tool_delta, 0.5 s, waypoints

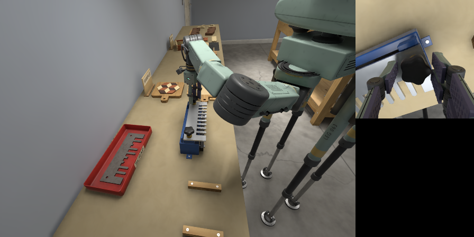R 45 434 662, 0 100 0, 54 0 84, 47. Base. Camera 565, -5 65 76, 100 8 0

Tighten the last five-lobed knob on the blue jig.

R500500500500500374500 B500500500
